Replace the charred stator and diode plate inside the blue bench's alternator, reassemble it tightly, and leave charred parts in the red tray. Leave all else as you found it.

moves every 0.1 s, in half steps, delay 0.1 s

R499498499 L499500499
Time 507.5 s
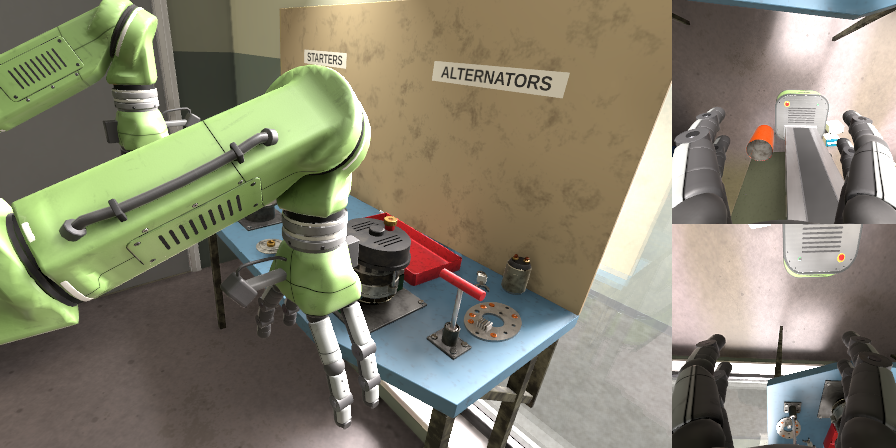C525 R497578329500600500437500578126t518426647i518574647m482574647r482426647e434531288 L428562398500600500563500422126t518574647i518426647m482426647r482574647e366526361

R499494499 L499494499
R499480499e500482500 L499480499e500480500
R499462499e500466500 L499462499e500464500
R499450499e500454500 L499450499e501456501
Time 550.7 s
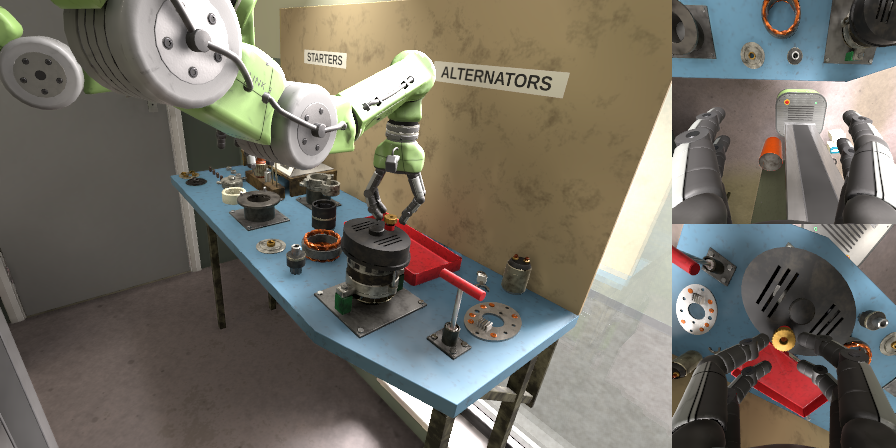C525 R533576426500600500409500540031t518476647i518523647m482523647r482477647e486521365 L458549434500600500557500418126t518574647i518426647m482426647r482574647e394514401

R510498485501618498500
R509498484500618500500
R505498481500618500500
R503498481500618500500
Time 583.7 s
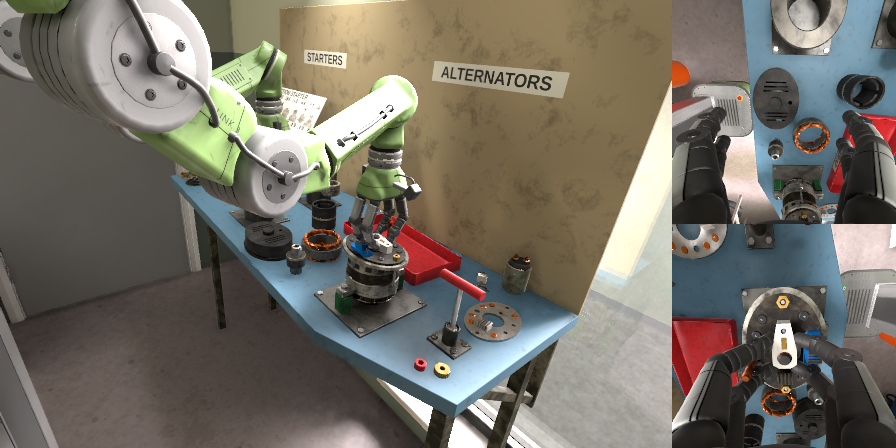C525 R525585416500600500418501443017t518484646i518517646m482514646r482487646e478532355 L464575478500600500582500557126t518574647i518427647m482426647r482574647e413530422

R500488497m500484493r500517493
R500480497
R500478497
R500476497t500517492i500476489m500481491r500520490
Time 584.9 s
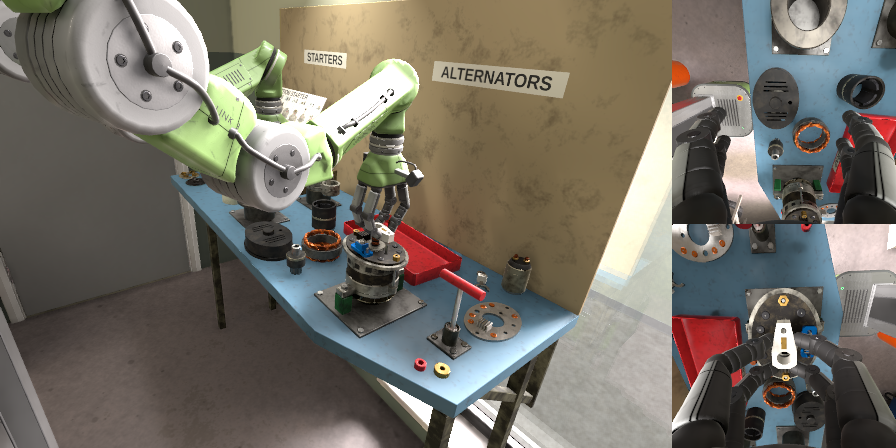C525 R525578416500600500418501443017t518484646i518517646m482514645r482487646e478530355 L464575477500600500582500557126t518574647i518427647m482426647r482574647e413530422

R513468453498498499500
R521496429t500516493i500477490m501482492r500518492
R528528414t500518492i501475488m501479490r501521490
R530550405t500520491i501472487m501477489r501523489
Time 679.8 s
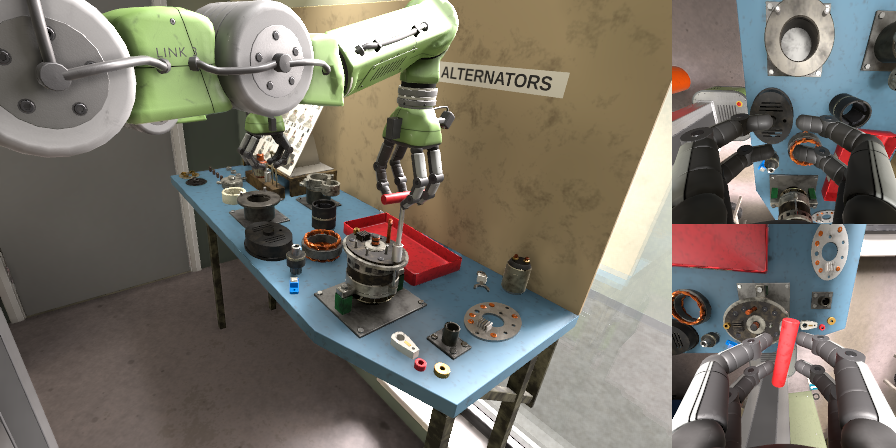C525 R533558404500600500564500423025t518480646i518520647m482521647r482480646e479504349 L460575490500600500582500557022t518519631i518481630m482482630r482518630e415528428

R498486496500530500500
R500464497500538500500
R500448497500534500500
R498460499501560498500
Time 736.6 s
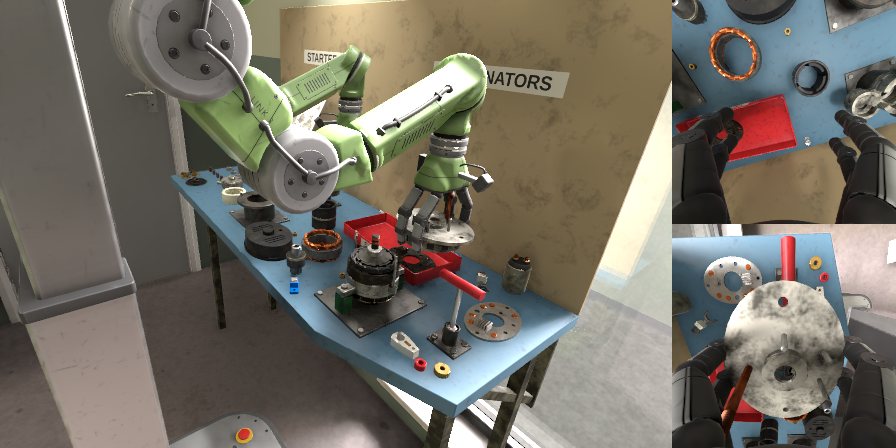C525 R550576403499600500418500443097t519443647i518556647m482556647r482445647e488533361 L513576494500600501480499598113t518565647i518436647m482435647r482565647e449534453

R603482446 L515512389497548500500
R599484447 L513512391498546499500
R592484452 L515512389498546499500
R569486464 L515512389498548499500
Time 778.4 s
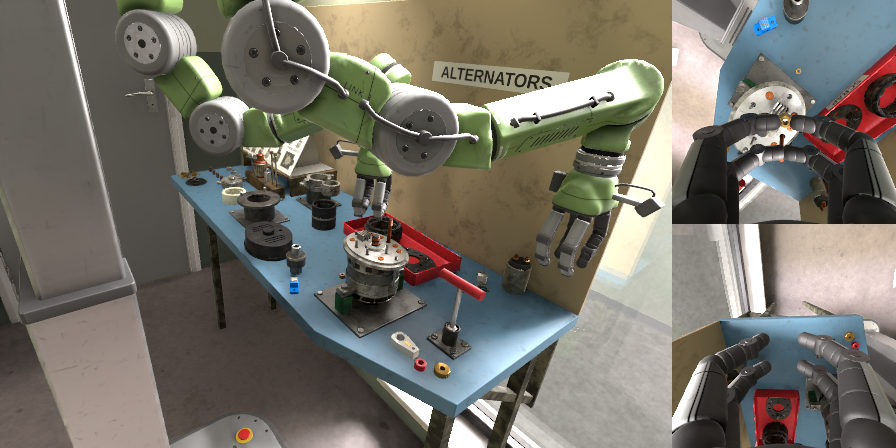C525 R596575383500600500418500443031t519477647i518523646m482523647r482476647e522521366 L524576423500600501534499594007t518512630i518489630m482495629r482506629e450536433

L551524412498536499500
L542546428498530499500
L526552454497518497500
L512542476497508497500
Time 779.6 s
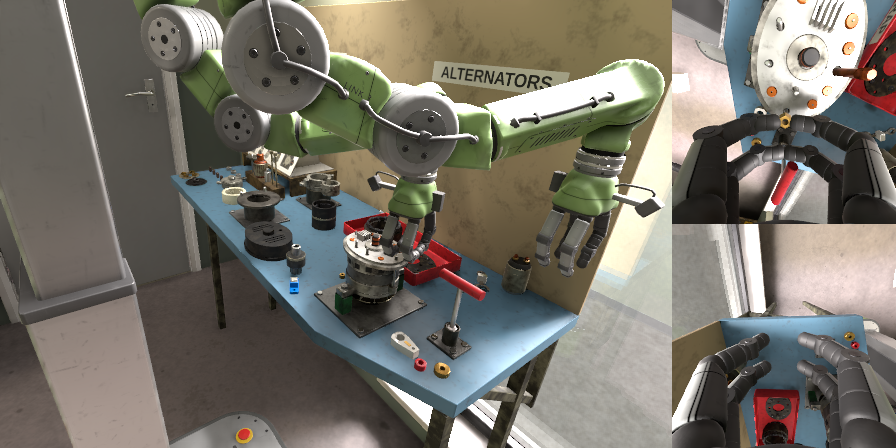C525 R596575383500600500418500443031t519477647i518523646m482523647r482476647e522521366 L537586401499600500560500580007t518512630i518489630m482495629r482506629e463532424

L497498503
hold
hold
hold
L497504500
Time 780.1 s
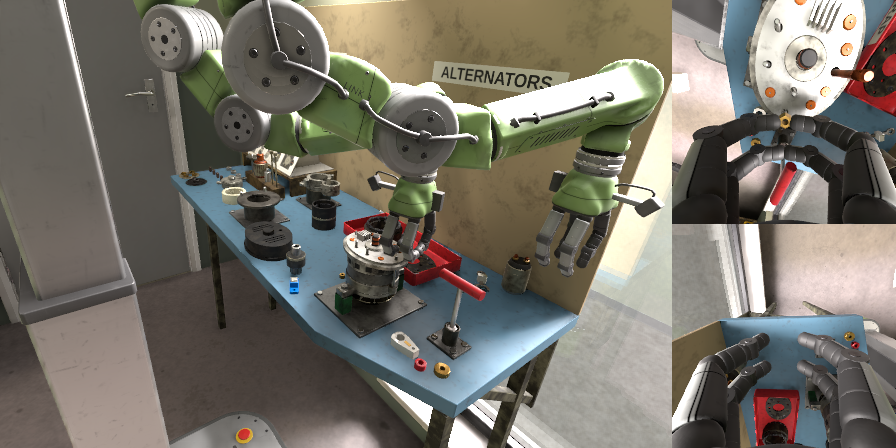C525 R596575383500600500418500443031t519477647i518523646m482523647r482476647e522521366 L537586402500600500560500580007t518512630i518489630m482495629r482506629e463532424

L496510499502502501500
L496514499
L497514500
L497514500
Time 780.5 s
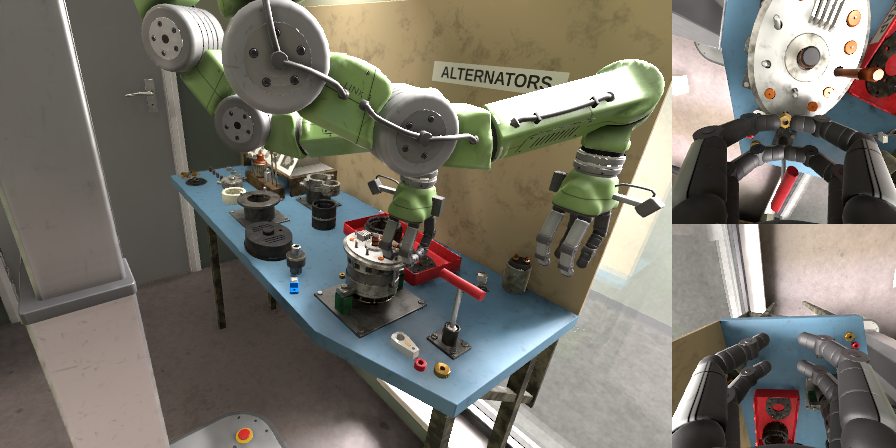C525 R596575383500600500418500443031t519477647i518523646m482523647r482476647e522521366 L537588402499600501561500580007t518512630i518489630m482495629r482506629e464532424

L499512502
hold
hold
hold
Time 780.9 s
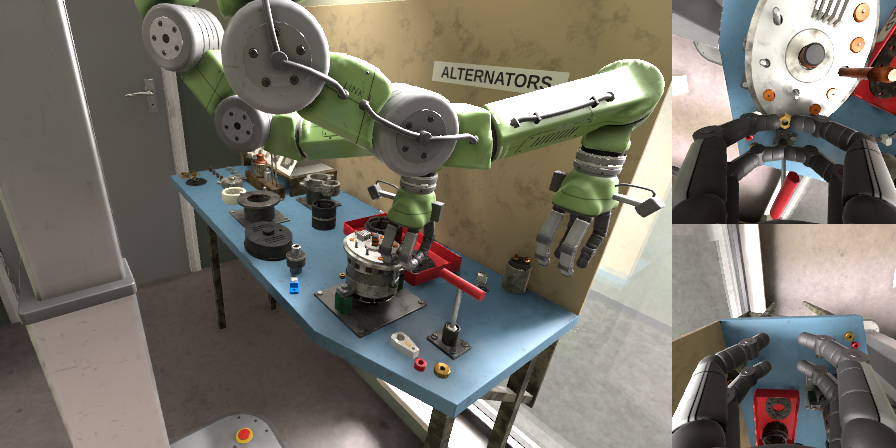C525 R596575383500600500418500443031t519477647i518523646m482523647r482476647e522521366 L537590401499600501560500580007t518512630i518489630m482495629r482506629e464533424

hold
L496502499500516500500
L493502496500538500500
L488500495500566500500
L485500496498582499500
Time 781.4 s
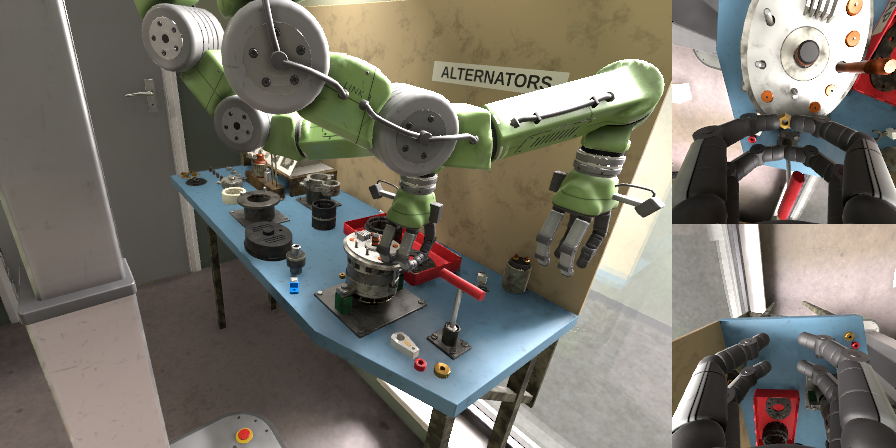C525 R596575383500600500418500443031t519477647i518523646m482523647r482476647e522521366 L536590401499600501569500572007t518512630i518489630m482495629r482506629e463533424

L485502496498574499500
L488500498500554500500
L492500501500530500500
hold
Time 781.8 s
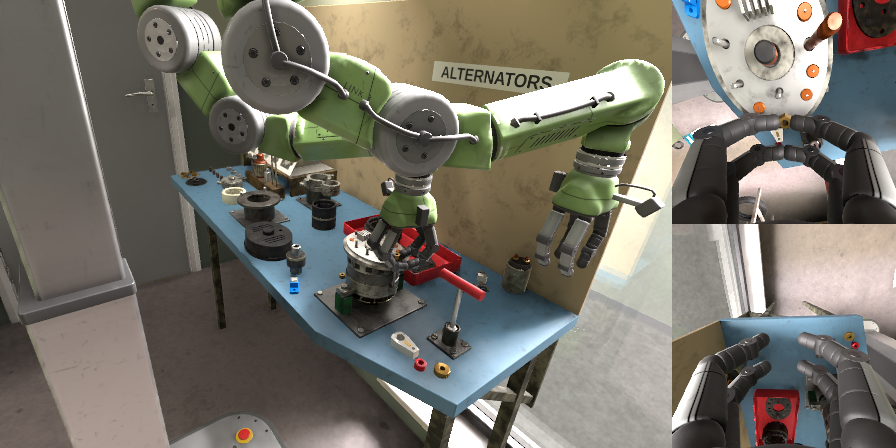C525 R596575383500600500418500443031t519477647i518523646m482523647r482476647e522521366 L534590400499600501595500531007t518512630i518489630m482495629r482506629e461533424

hold
Rt500503500i500498500m500497500r500503500 Lt500496498i500506497m500505497r500495497
Rt500504499i500495499m500494499r500505499 Lt500499499i500502499m500502499r500498499
Rt500512496i500484495m500483494r500516495 Lt500501500i500499500m500499500r500501500
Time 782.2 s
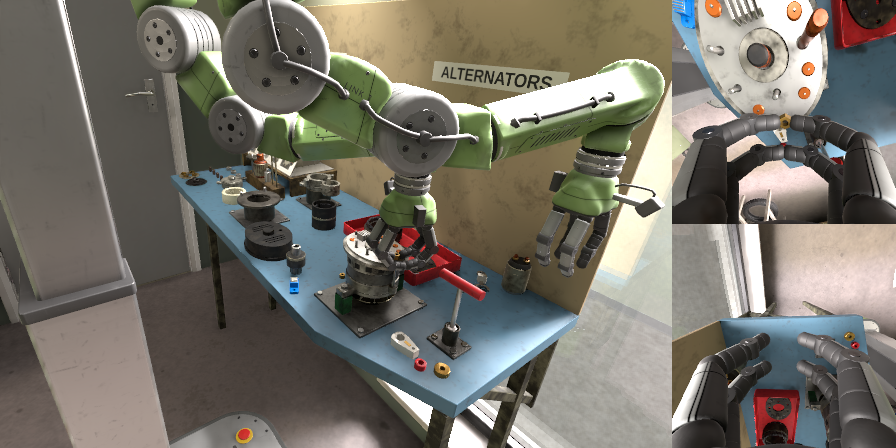C525 R596575383500600500418500443029t519478647i518523646m482522647r482478647e522521366 L534590400499600501597500526007t518512630i518489630m482495630r482506629e461533424

Rt500502499i500497499m500496499r500503499 Lt500501500
Rt500498501i500502501m500503501r500498501 Lt500502500i500498500m500498500r500502500
Ri500507503r500493503 Lt500503500i500498500m500498500r500502500
L497500500t500506500i500494500m500493500r500507500
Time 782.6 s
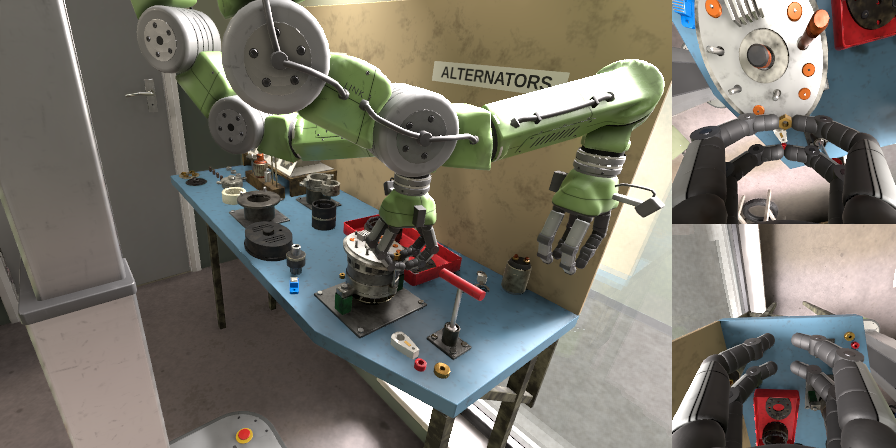C525 R596575383500600500418500443020t519481646i518518645m482517646r482482645e522521366 L534590400499600501597500526011t518514630i518487630m482493630r482508630e461533424

Lt500506500i500493500m500489500r500510500
Lt500503501i500495501r500509501
Lm500493501
hold
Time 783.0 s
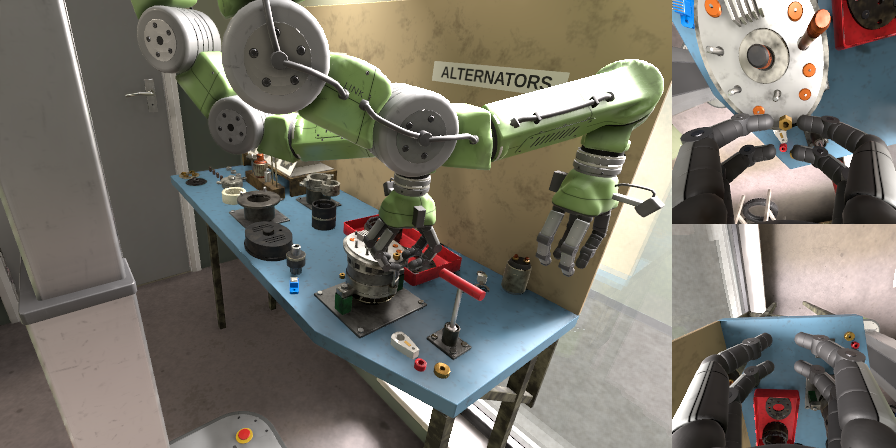C525 R596575383500600500418500443024t519480646i518520647m482520646r482480647e522521366 L534591400499600501597500526023t518520630i518481630m482483630r482517630e461533424

Lt500499500
L497496500
L497484500
L496466505
L485450521500494500500
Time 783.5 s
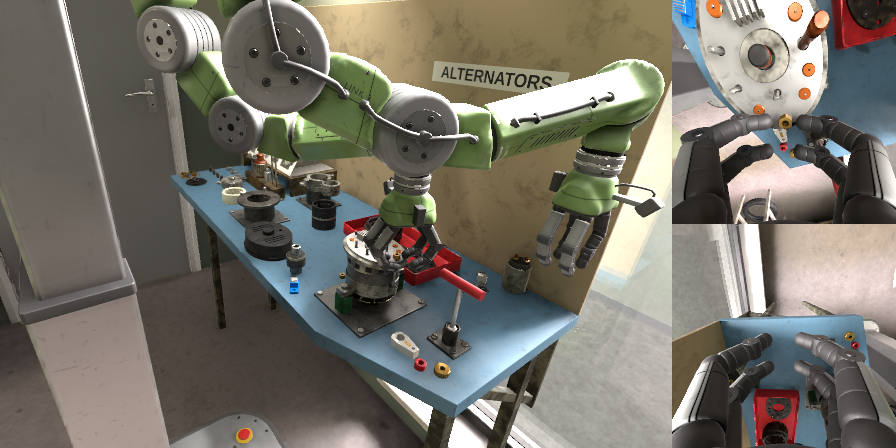C525 R596575383500600500418500443024t519480646i518520647m482520646r482480647e522521366 L534589400499600501597500526022t518519631i518481631m482481631r482518631e461533424

L470442542500488500500
L455444566500484500500
L444456586500480500500
L436476598500476500500
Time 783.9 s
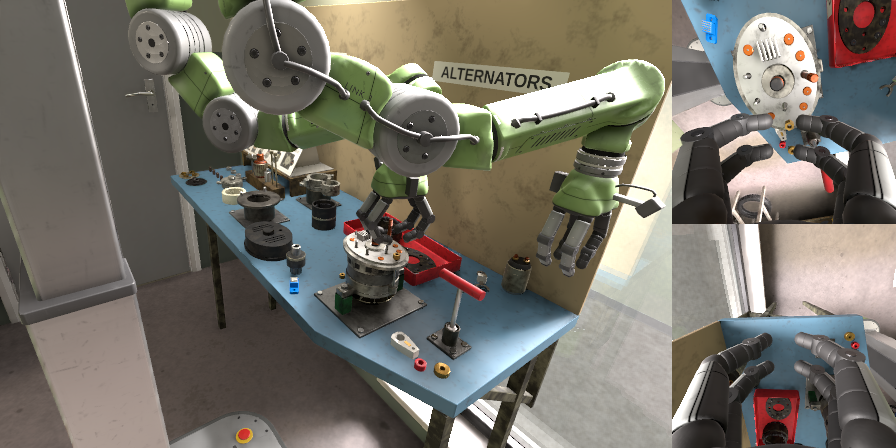C525 R597575383500600500418500443024t519480646i518520647m482520646r482480647e522521366 L529578408500600501595500533022t518519631i518481631m482481631r482519631e456534427

L436498601499474502500
L439528595500476503500
L445554587502478501500
L450576575502480501500
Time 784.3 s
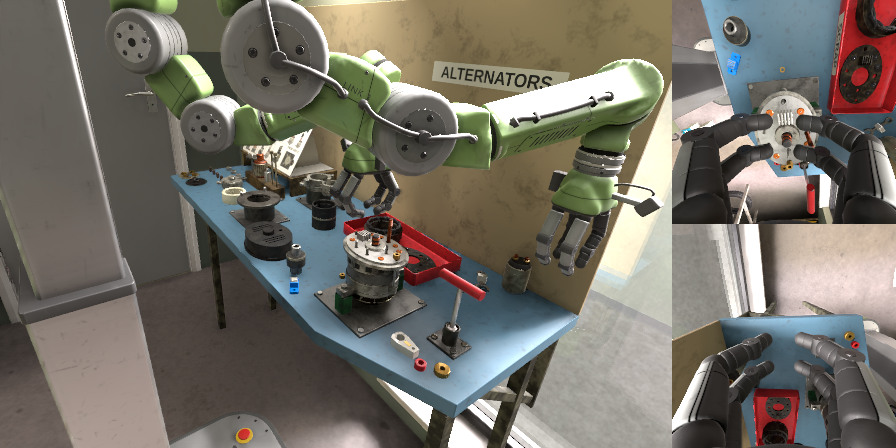C525 R596575383500600500418500443024t519480646i518520647m482520646r482480647e522521366 L517577428501600499588500548022t518519631i518481631m482481631r482519631e443537435

L458586562502484501500
L472600542500490500500
L484610523501494498500
L491610511
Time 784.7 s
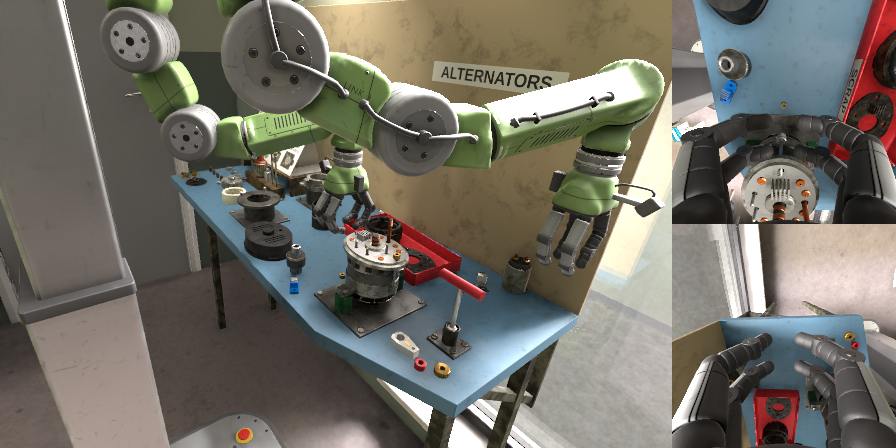C525 R596575383500600500418500443024t519480646i518520647m482520646r482480647e522521366 L509595441500600500582501558022t518519631i518481631m482481631r482519631e432542437

L493604505501498498500
L496578502
L497552500
L497524500
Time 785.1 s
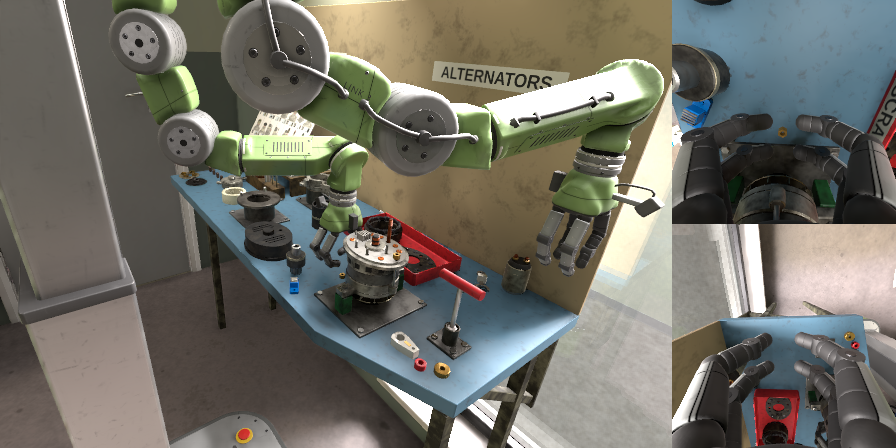C525 R596575383500600500418500443024t519480646i518520647m482520646r482480647e522521366 L508616442499600500580500559022t518519631i518481631m482481631r482519631e431544437

L497508500
hold
hold
hold
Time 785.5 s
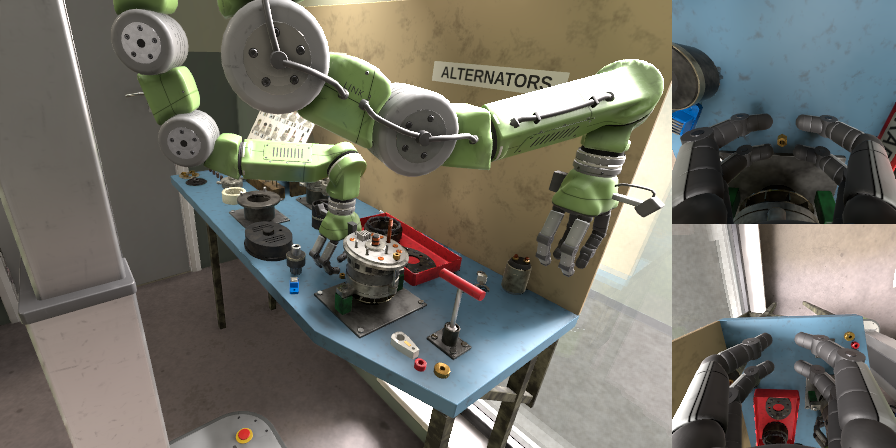C525 R596575383500600500418500443024t519480646i518520647m482520646r482480647e522521366 L508620442500600500581500559022t518519631i518481631m482481631r482519631e431544437

hold
hold
R496496502
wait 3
L498508499500498500500
L497516497
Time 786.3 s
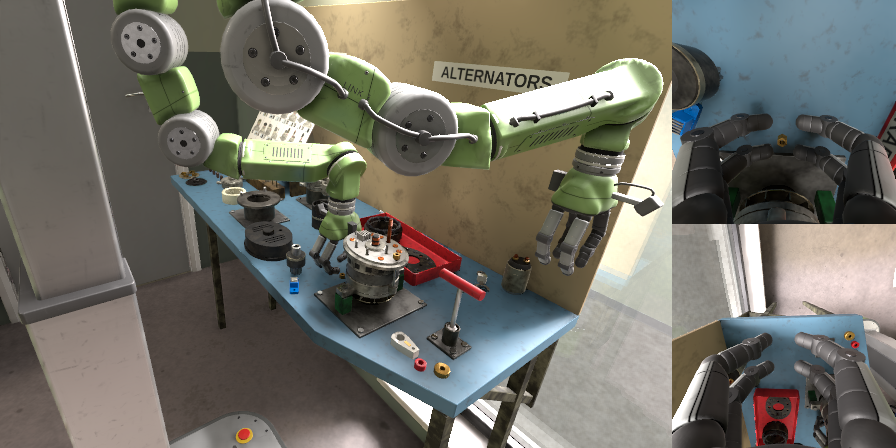C525 R596575383500600500418500443024t519480646i518520647m482520646r482480647e522521366 L508620442500600500581500559022t518519631i518481631m482481631r482519631e431544437

L497520497
L496518499
L497512500
hold
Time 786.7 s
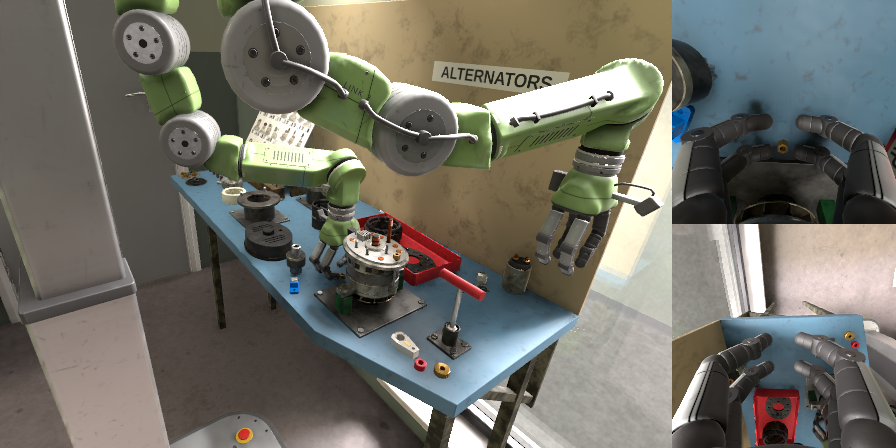C525 R596575383500600500418500443024t519480646i518520647m482520646r482480647e522521366 L508623442500600500580500560022t518519631i518481631m482481631r482519631e432545437

hold
hold
Lt500495500i500505500m500505500r500495500
hold
Li500505500m500505500r500495500
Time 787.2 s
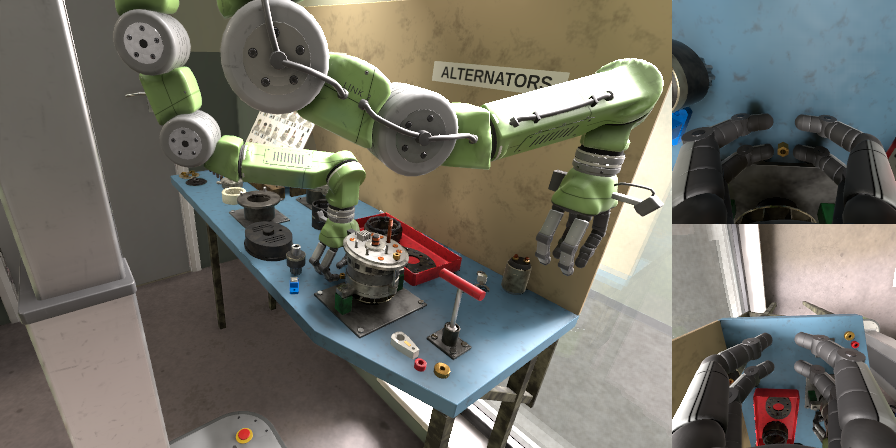C525 R596575383500600500418500443024t519480646i518520647m482520646r482480647e522521366 L508624442500600500580500560018t518517631i518483631m482483631r482517631e432545437

Lt500497500i500505500m500505500r500495500
Lt500497500i500505500m500505500r500495500
Lt500497500i500505500m500505500r500495500
Lt500497500i500505500m500500499r500500499
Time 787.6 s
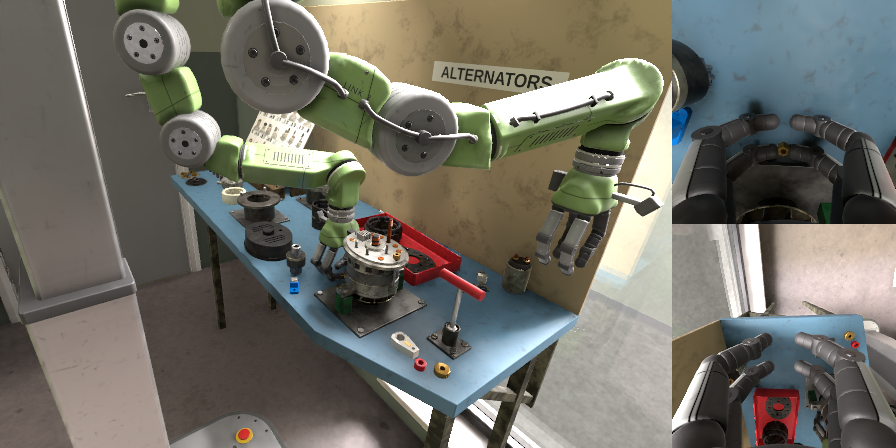C525 R596575383500600500418500443024t519480646i518520647m482520646r482480647e522521366 L508624442500600500580500560008t518512631i518488631m482487631r482512631e432545437

Lt500496500i500505500
Lt500496500i500505500
Lt500496500i500504500
Lt500496500
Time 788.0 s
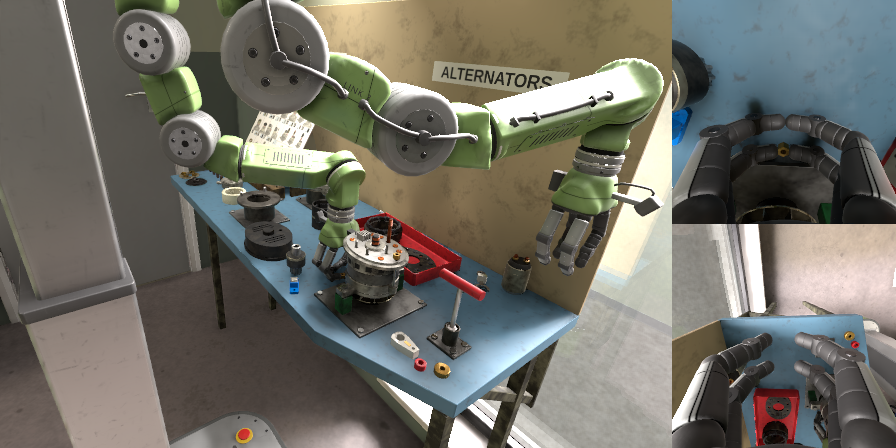C525 R596575383500600500418500443024t519480646i518520647m482520646r482480647e522521366 L508624442500600500580500560000t518508631i518494631m482487630r482513630e432545437

Lt500500499i500502498m500502499r500498499
Lt500498497i500505496m500505497r500495497
Lt500497496i500508494m500508496r500492496
L497494500t500496497i500508495m500508496r500492496
L497484500
L497466500
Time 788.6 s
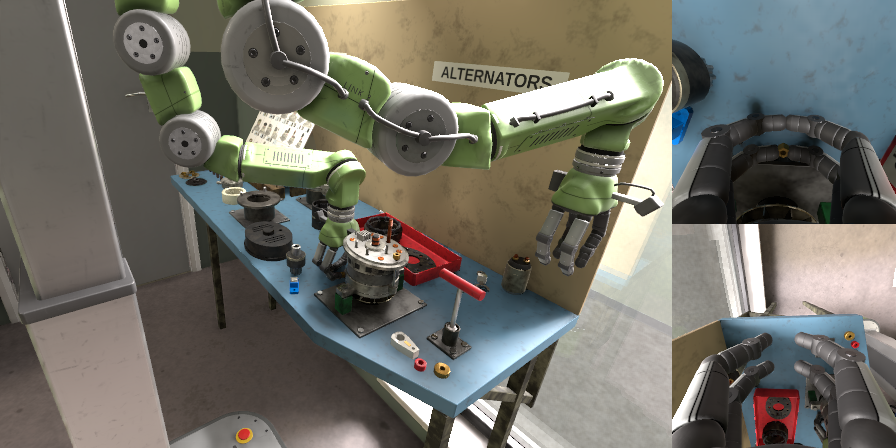C525 R596575383500600500418500443024t519480646i518520647m482520646r482480647e522521366 L507623442500600500580500560000t518507629i518495629m482488629r482511629e432545437

R497498500 L497446500
L500424500
L500404500
L498390499t500498499i500504498m500505498r500495498
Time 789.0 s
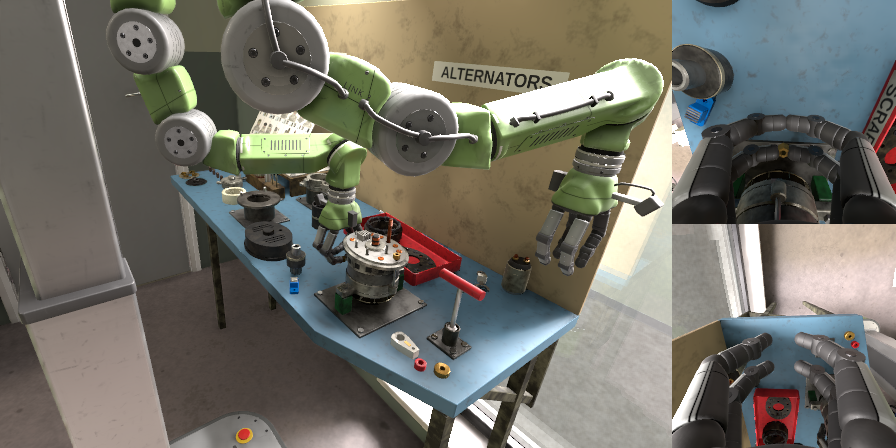C525 R596575383500600500418500443024t519480646i518520647m482520646r482480647e522521366 L508611442501600500580499560000t518507630i518496629m482488629r482511629e430544437

L498386499499498502500t500501500i500501500m500502500r500498500
L506398484499486502500
L518420460500468503500i500501499
L521452450500460503500
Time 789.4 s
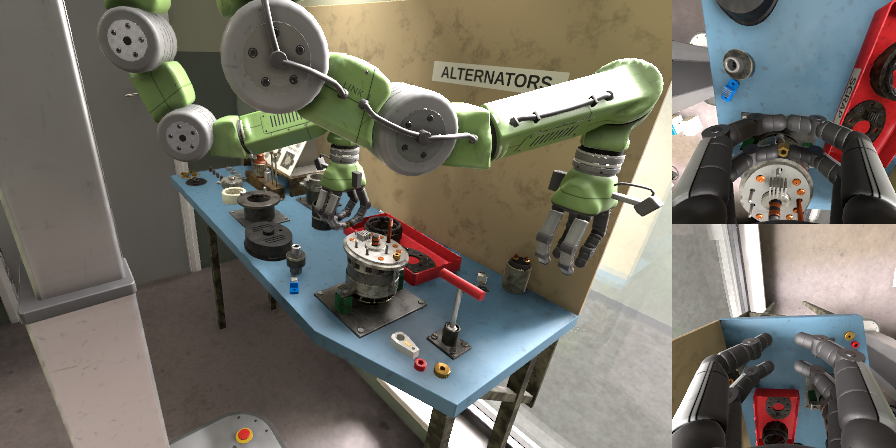C525 R596575384500600500418500443024t519480646i518520647m482520646r482480647e522521366 L508589440501600500576499565000t518509630i518495630m482487630r482512630e431542437

L519484456500466503500
L510502472499480502500t500499499
L502504488500492500500
Lt500498499i500502499
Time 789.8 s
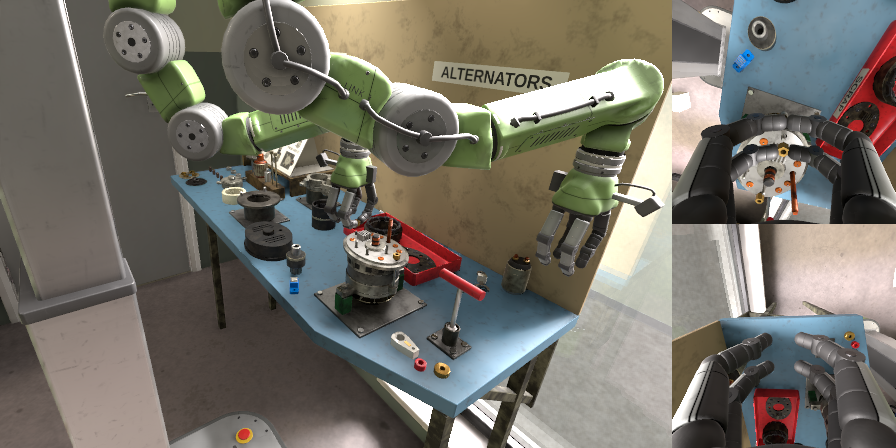C525 R596575383500600500418500443024t519480646i518520647m482520646r482480647e522521366 L512586432499600500561500579000t518509630i518495630m482487630r482512630e437541436

Lt500498500
hold
hold
hold
L499504502
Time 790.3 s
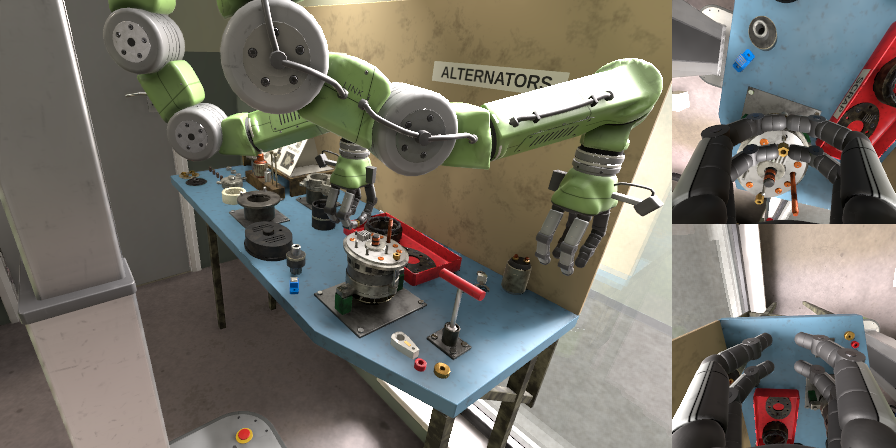C525 R596575383500600500418500443024t519480646i518520647m482520646r482480647e522521366 L512586432500600500561500579000t518508630i518495630m482487630r482512630e437541436

L499510502
L499514502
L497514500
L497516500
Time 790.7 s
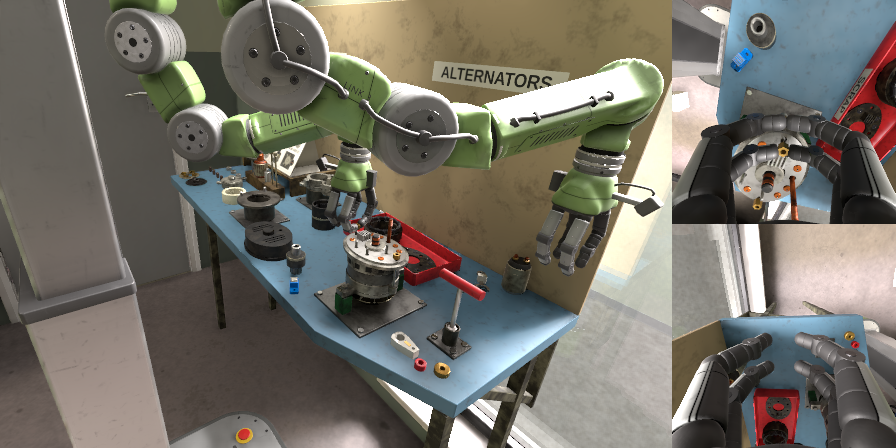C525 R596575383500600500418500443024t519480646i518520647m482520646r482480647e522521366 L512588432500600500561500579000t518508630i518495630m482487630r482512630e437541436

L497514500
L497506500500500500500
hold
Lr500498499
hold
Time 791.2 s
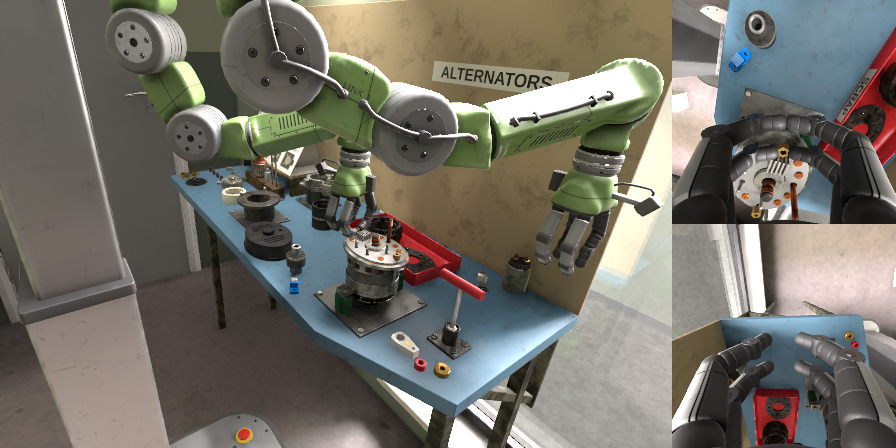C525 R596575383500600500418500443024t519480646i518520647m482520646r482480647e522521366 L512590432499600500561500579000t518508630i518495630m482487630r482512630e437542436

L499500502500502500500
L500500503500516500500
L502500504500536500500
L505500507500564500500
L508500509500582500500
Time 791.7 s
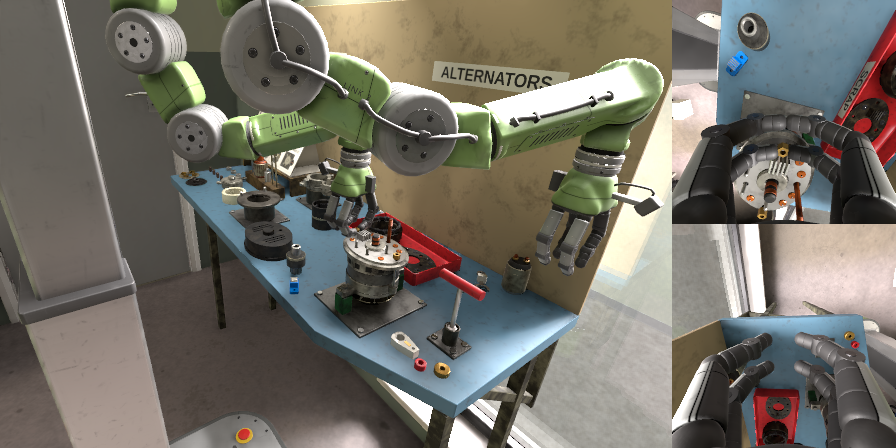C525 R596575383500600500418500443024t519480646i518520647m482520646r482480647e522521366 L513590433499600501570500572000t518508630i518495630m482487630r482512630e437541436

L508500506500574500500
L505500504500552500500
L502500501500528497500
L499500502
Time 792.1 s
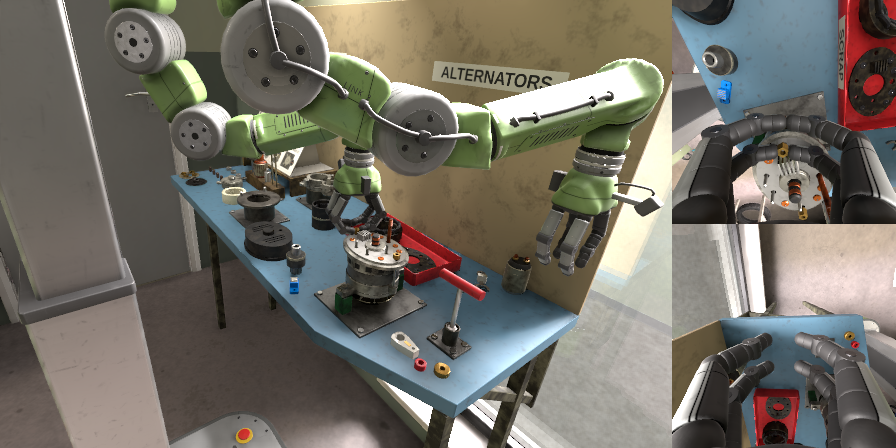C525 R596575383500600500418500443024t519480646i518520647m482520646r482480647e522521366 L514590434499600501595500530000t518508630i518495630m482487630r482512630e439540436

hold
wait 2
Lt500501499i500499499m500501499r500500499
Lt500505500i500493500m500498500r500503500
Lt500508501i500489501m500497501r500504501
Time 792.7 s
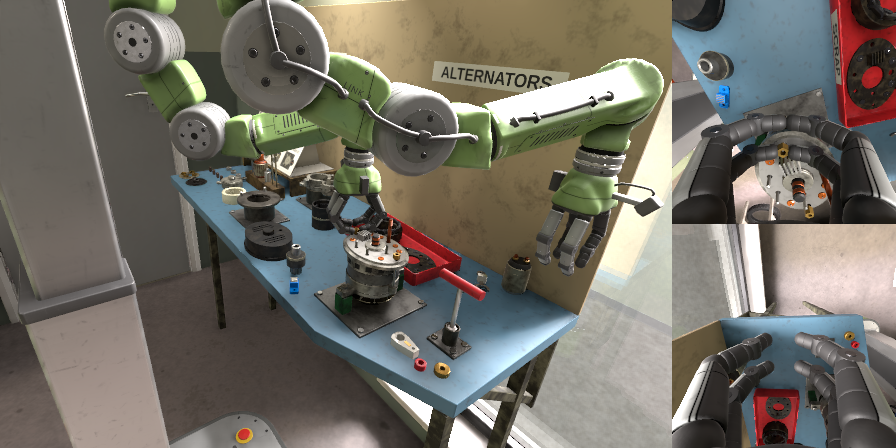C525 R596575383500600500418500443024t519480646i518520647m482520646r482480647e522521366 L515590434500600501597499526000t518508630i518495630m482487630r482512630e438541436

Lt500507501m500497501r500504501
hold
hold
Lm500499500
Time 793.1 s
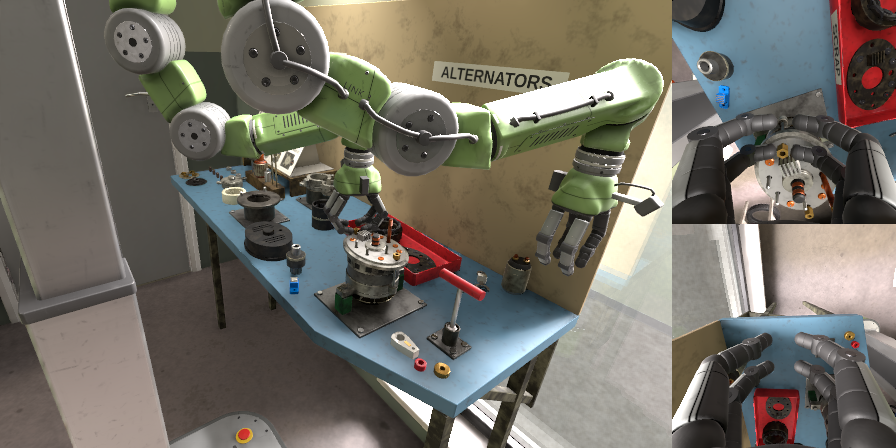C525 R596575383500600500418500443024t519480646i518520647m482520646r482480647e522521366 L515590434500600501597499526015t518516631i518485631m482484631r482516631e438541436

L497498500
L497490500
L497478500
L499466502
L497460500
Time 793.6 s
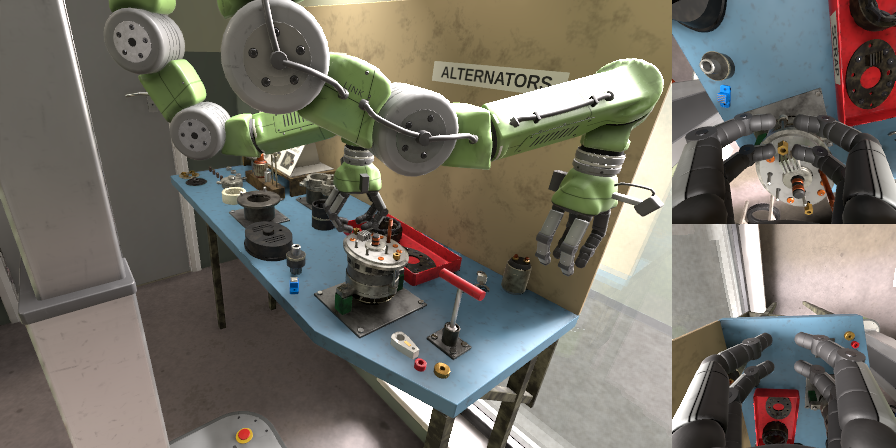C525 R596575383500600500418500443024t519480646i518520647m482520646r482480647e522521366 L515588434500600501597499526017t518516631i518484631m482483631r482516631e438540436

L497462500
L497472500
L497484500
hold
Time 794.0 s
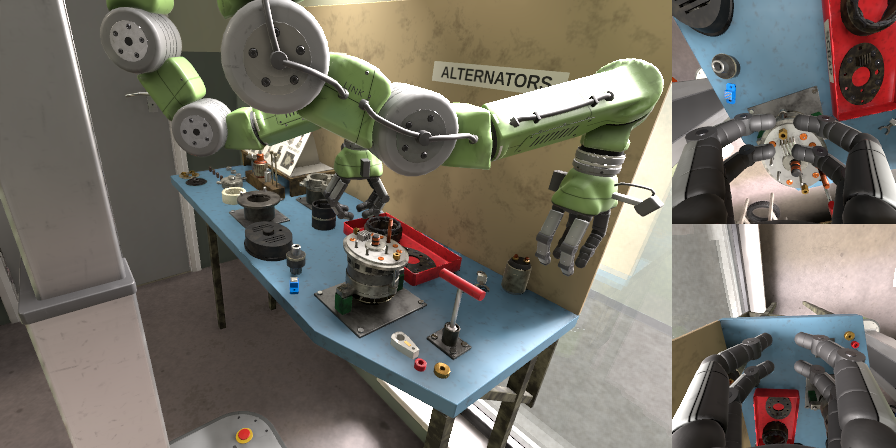C525 R596575383500600500418500443024t519480646i518520647m482520646r482480647e522521366 L515581434501600501597499526017t518516631i518484631m482483631r482516631e439538436

hold
hold
B496500500
B486500500
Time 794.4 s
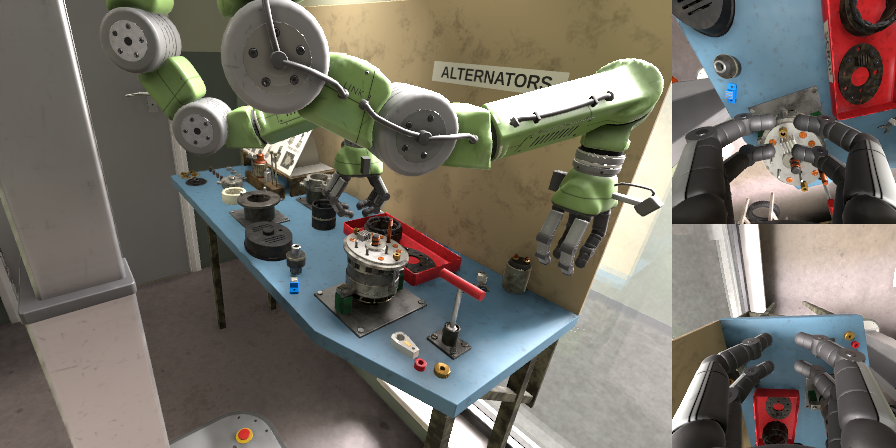C525 R596575383500600500418500443024t519480646i518520647m482520646r482480647e522521366 L515581434500600501597499526017t518516631i518484631m482483631r482516631e440538436

L496498499500500500500 B470500500
L491496495 B455500500
B445501500
B442501500
